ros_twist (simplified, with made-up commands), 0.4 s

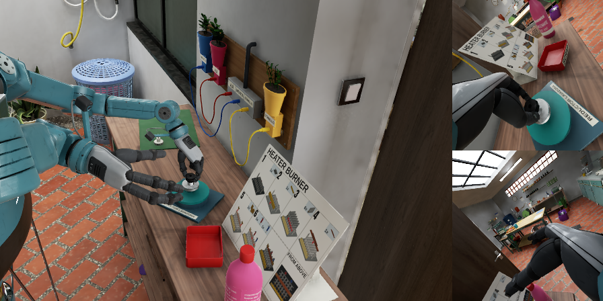R 507 -108 449, 92 31 -25, 31 -95 -3, 96, tips 15 -12 123, 21 106 124, 4 106 125. L 542 343 104, 0 0 -100, -79 61 0, 15, tips 15 -25 124, 16 -66 125, 6 -44 66. Base. Camera 559 -697 877, 7 84 -54, 100 -6 5

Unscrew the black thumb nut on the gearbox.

right_twist: {linear: {x: 0.000, y: 0.000, z: 0.000}, angular: {x: 0.00, y: 0.00, z: 0.00}}
right_gripper: {position: 0.096}
right_thumb: {thumb_x: 0.000, thumb_y: 0.000, thumb_z: 0.000}
right_index: {index_x: 0.000, index_y: 0.000, index_z: 0.000}
right_middle: {middle_x: 0.000, middle_y: 0.000, middle_z: 0.000}
left_twist: {linear: {x: 0.001, y: 0.000, z: 0.001}, angular: {x: 0.00, y: 0.02, z: 1.81}}
left_gripper: {position: 0.000}
left_thumb: {thumb_x: 0.000, thumb_y: 0.000, thumb_z: 0.000}
left_index: {index_x: 0.000, index_y: 0.000, index_z: 0.000}
left_middle: {middle_x: 0.000, middle_y: 0.000, middle_z: -0.004}
cmd_vel: {linear: {x: 0.000, y: 0.000}, angular: {z: 0.000}}
